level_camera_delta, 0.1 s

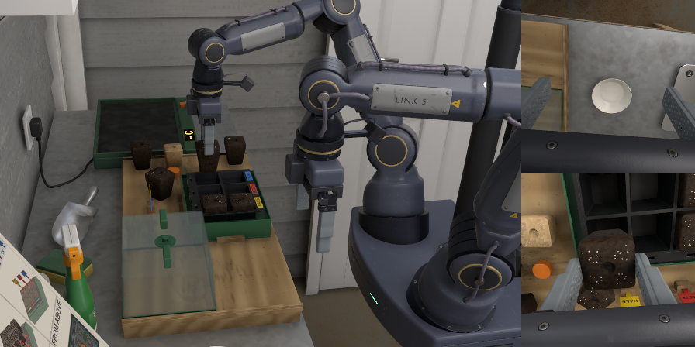R -96 635 1304, -1 100 0, 19 0 -98, 51. L 100 534 833, 0 100 0, 20 0 -98, 110. Camera 822, 2 48 88, 100 -4 0

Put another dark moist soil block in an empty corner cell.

R500504500500500500494 L500500500500500500500
